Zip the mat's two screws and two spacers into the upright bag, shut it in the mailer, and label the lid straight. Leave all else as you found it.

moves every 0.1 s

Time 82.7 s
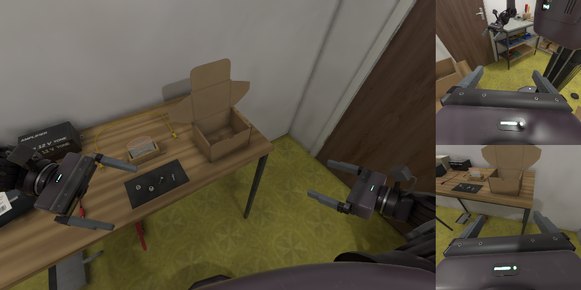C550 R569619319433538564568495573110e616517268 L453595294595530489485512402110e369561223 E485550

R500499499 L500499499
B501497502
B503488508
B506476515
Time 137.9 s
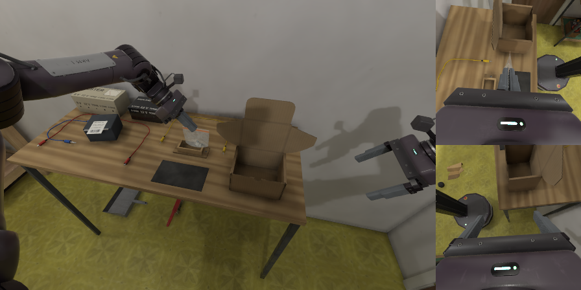C545 R593604326442580516525499597110e628548239 L480608378563576485477500403002e414535311 E513544

R500489497498497498500
R499492497
R499496498500500499500
hold
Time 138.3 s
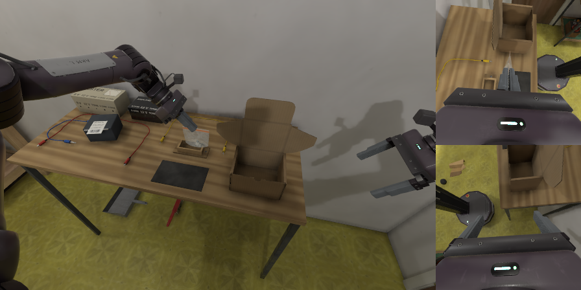C545 R593602325443581513523500597110e627546241 L480608378563576485477500403002e414535310 E513544

hold
R499499499
hold
hold
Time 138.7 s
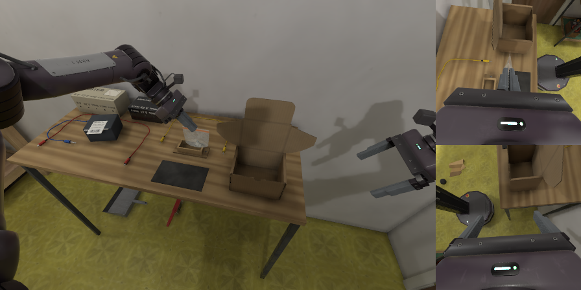C545 R593601325443581513523500597110e627546241 L480608378563576485477500403002e414535310 E513544

hold
R499499497
hold
hold
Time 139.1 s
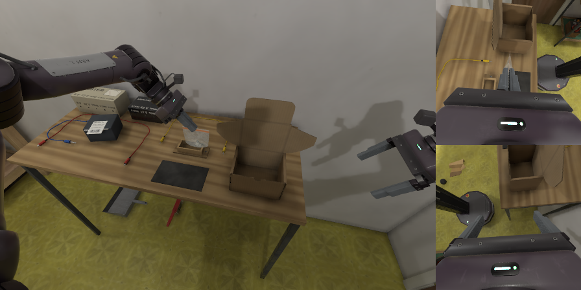C545 R593601325443581513523500597110e627546240 L480608378563576485477500403002e414535311 E513544

hold
L516500485
L534501472
R499499498 L544501472
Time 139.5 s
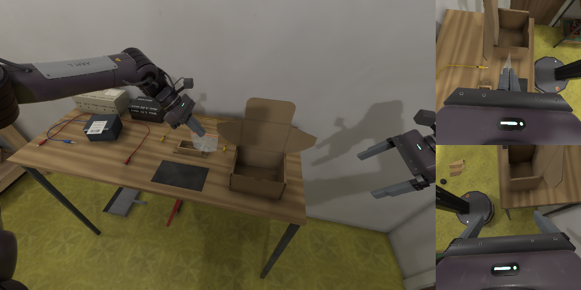C545 R593601325443581513523500597110e627546240 L490609371563577485477500403002e412536309 E513544

L547500477
L549500482
L549500486500500500500
L549500487
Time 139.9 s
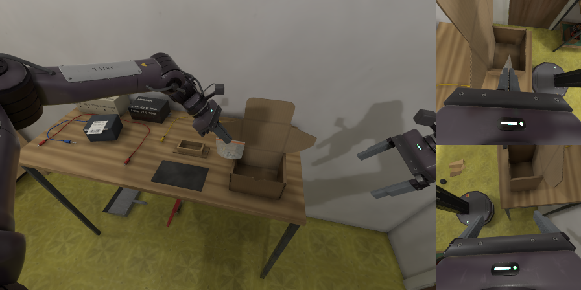C545 R593601325443581513523500597110e627546240 L512609364562577485477500403002e418537313 E513544

L549499487
L549499486
L547501487
L539511489
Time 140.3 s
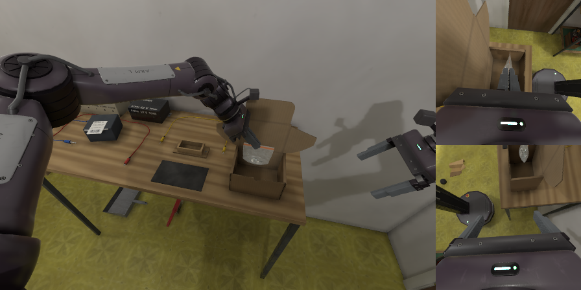C544 R592601325443581513523500597110e627546240 L533610359562577485477500403002e430539317 E513544

L527524493
L512535496
L502541498
L498540499
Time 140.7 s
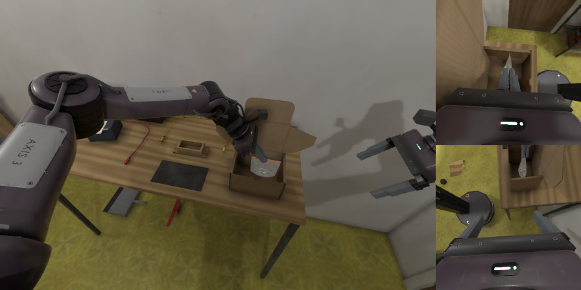C545 R592601325443581513523500597110e627546240 L539626357563577485477500403002e437547319 E513544

L497535499
L498526499
L499518499500500500518
L499509499
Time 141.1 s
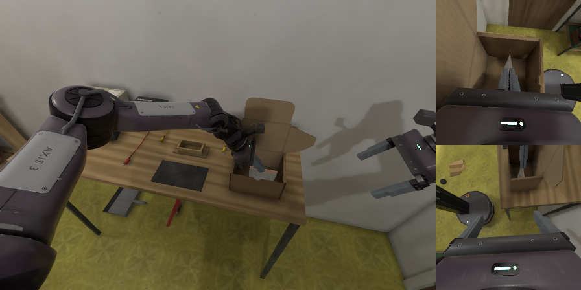C544 R592601325443581513523500597110e627546240 L539637357563577485477500403002e439554320 E513544

hold
hold
hold
hold
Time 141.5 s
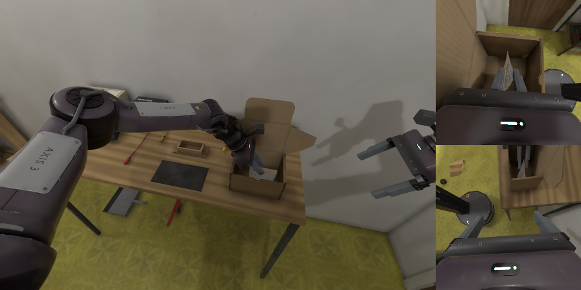C544 R592601325443581513523500597110e627546240 L539637357563577485477500403020e439554320 E513544

hold
hold
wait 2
L497496499
L490483500
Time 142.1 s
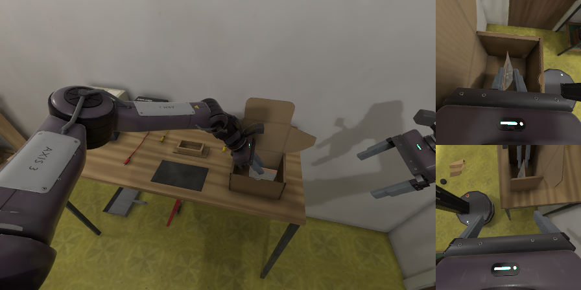C545 R592601325443581513523500597110e627546240 L538637357563577485477500403020e439554320 E513544

L482469502501500500506
L473463505
R496498501500500500460 L466466507500500501500
R487499515500500500460e493491518 L460472511
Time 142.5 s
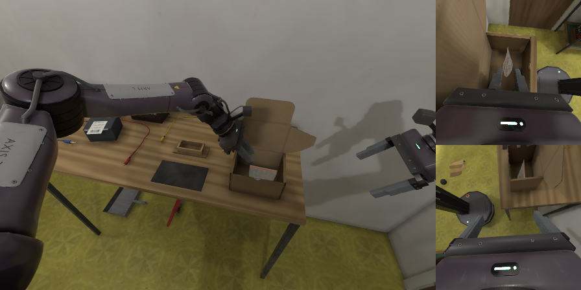C544 R591601326443581513523500597110e626546241 L526621361562577486478501403026e429545318 E513544

R477500531500499500460e486482532 L455476513
R473499538500499500460e482481537 L453478514500500501500
R474499539500500500460e479488539 L453478515500500502500
R480501537501501500460e477494538 L455478515
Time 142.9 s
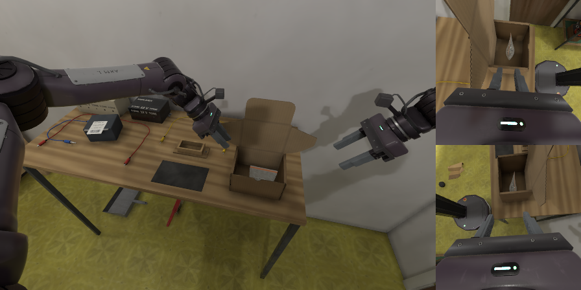C545 R581602343442581512522501598058e620539254 L506612367561578486478500403026e419538313 E513544

R486503536501501500461e474498539 L460478516
R493505535 L475485522500500501500
R497508535 L492493529
R501509536500500500500 L504499532
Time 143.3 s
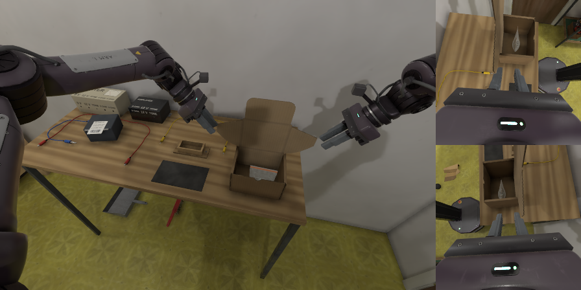C544 R579605359442581513522501597026e609539271 L497607379560579486478500403026e422535314 E513544

R502508533 L508500530
R500503519 L505500517
R499499504
L499497496501500500500
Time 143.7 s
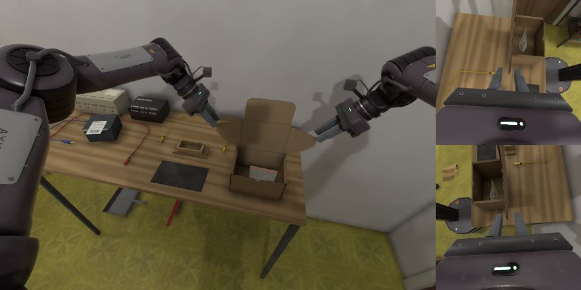C545 R579607366442581512522501598026e596540280 L499607385560579486477500403026e431536315 E513544

L499497496
hold
hold
R499502499 L500502500
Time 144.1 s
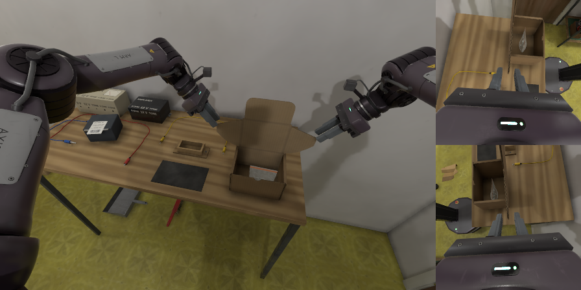C545 R579606367442581513522500597026e596540280 L499607385560579486477500403026e431536316 E513544

R499502498 L500501499
L500500498
hold
L500499498
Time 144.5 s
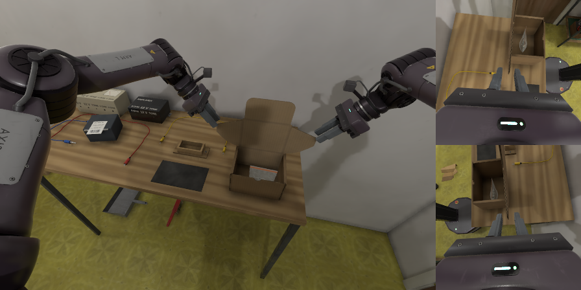C545 R579607367442581513522500597026e597540281 L499607385560579486477500403026e432537316 E513544

hold
R498502497 L501502498
R493507498 L505507496
R490511498 L508511495
R489513499 L509512495
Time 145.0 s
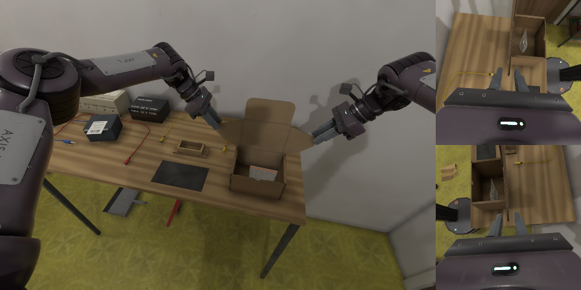C545 R577609367442581513522500597026e597542281 L501609385560579486477500403026e432538317 E513544

R490513499 L509511495
R490512500 L509511496
R492510499 L507509496
L504505497
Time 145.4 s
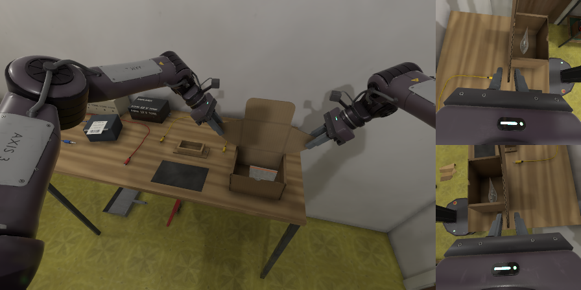C545 R573615368442581513522501597026e597545281 L505615383560579486477500403026e434541318 E513544

hold
hold
R499499497501500500495 L499498498500500500495
hold
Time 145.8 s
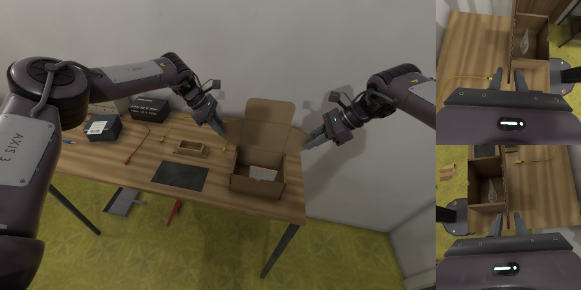C545 R573615368442581513522500597026e598545281 L505615383560579486477500403026e434541318 E513544

R499500498500500500495 L499499498500500500495
L499500498500500500495
hold
R499499497500500500495
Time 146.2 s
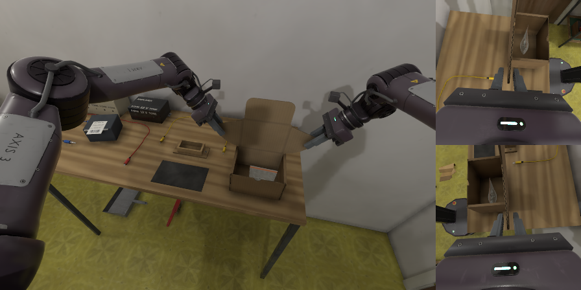C545 R573615368442581513522500598021e597545281 L505616383560579486477500403021e434541318 E513544

L500499498500500500495
R500499497500500500495 L500499498500500500495
hold
R499500498500500500495 L499499499500500500496
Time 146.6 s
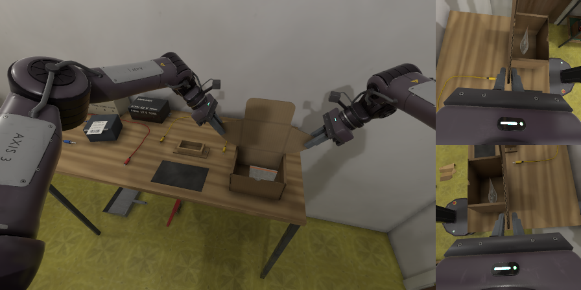C545 R573615368442581513522500598016e597545281 L505615383560579486477500403012e434541318 E513544

hold
R499500497500500500497 L499499498501500500497
R499499497
R499499497500500500497
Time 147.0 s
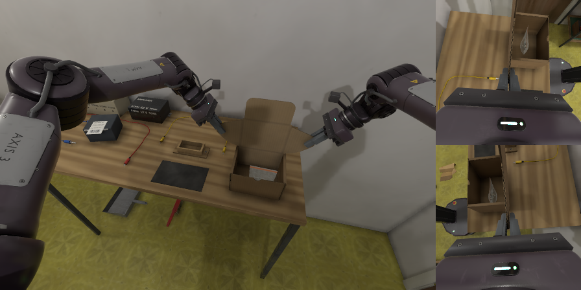C545 R573616368442581513522500598006e597545281 L505615383560579486477500403003e434541317 E513544

hold
hold
R498501496500503500500 L500500497500497500500
R497501492500510500500 L499500493500490500500
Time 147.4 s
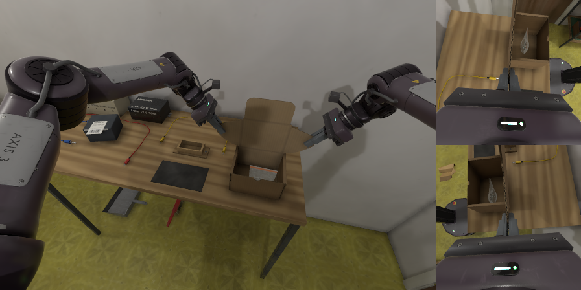C545 R573615367443581514524500597002e599545280 L505615383560579487479500402002e433541317 E513544

R496501488500515500504 L499500489500484500500
R495500488500518500500 L500500488500482500500
R494500489500518501500 L501500489500482499500
R494500491500518501500 L501500489499482499500
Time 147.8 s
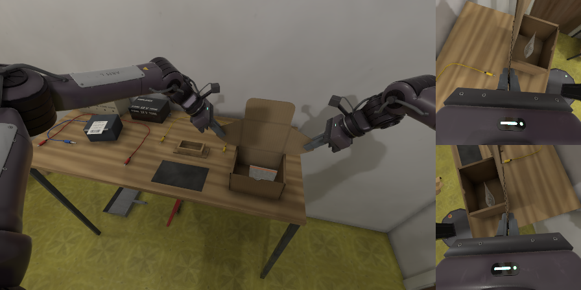C544 R571615364449581528548499588002e613550268 L505615380561579503505501400003e418542314 E513544

R493500491500518501500 L502499489499482499500
R493500491500518501500 L502499490500482499500
R492500492500517501500 L503500489500483499500
R492500492499517500500 L504499490499483499500
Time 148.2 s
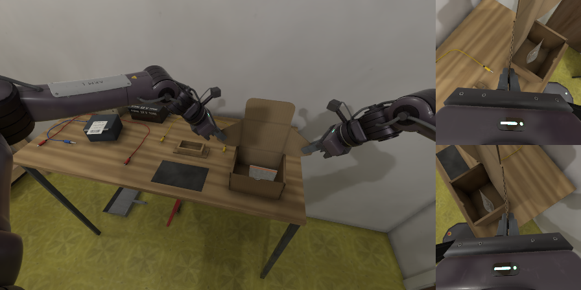C545 R569615360458581542570499572003e619554259 L505615375558579520532501405002e410544310 E513544

R491500492499518500500 L504499490499482499500
R491500493500518501500 L505499491500483499500
R491500494500517501500 L506499491500483499500
R491499495500517500500 L506499491500483499500
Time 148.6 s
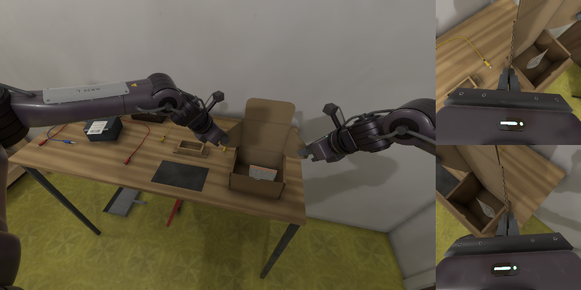C544 R565615358471581551587500550003e621556256 L507615372550579535556500417002e408545310 E513544

R490500495500517500500 L507500491500483499500
R490500495500517500500 L507500492500483500500
R490500496500517500500 L507499492500483500500e517496508
R490500497500517500500 L508500492500483500500e521495509
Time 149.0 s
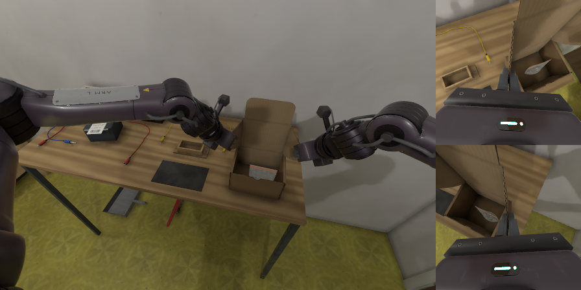C544 R562615356486580558597500524003e619556259 L510615368539579547577501436002e413545312 E513544

R490500498499517500500 L508500493499482500500e525496510
R489500498499517500500 L508500494499482500500
R489500499500517500500 L508500495500483500500
R489501499501517500500 L508500495501483500500
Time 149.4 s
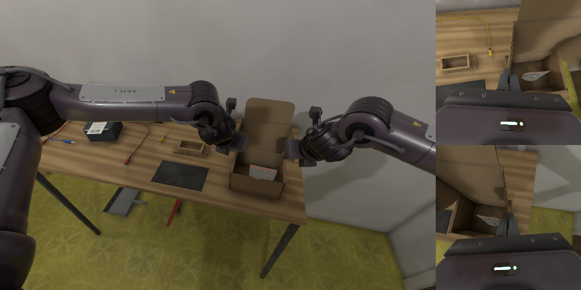C544 R557615356502581559600500497003e613556268 L514615366525579556591500459002e424543316 E513544

R490502498503516500500 L508502494503484499500
R491505496507514499500 L507504492507486498500
R493507494512510498500 L504507491511490497500
R495510492515505497500 L501509491515495496500
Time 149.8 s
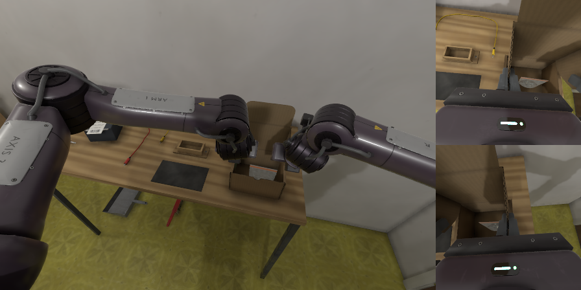C545 R554617355516573566597500476003e607557274 L517617363514571569598500480003e436544319 E513544

R496511492516501497500 L499511491517499496500
R497511492517500496500 L498512492517500496500
R497512493517500496500 L499512493517500496500e511510503
R496512494517500497500 L499512494517500497500
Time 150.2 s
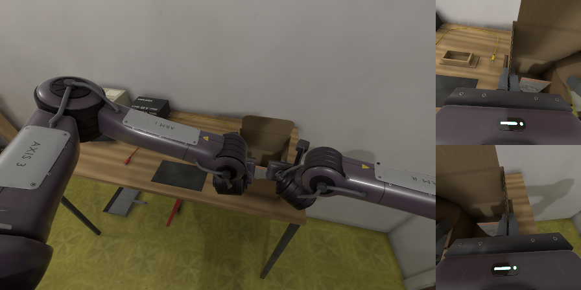C544 R552622352521552583597501475003e610561271 L516622361517550585598498481002e439549320 E513544

R498510494514500497516e492474509 L499510495514500497500
R500505496507499498500e493480507 L499505496507500499500
L499501498502500500500
hold
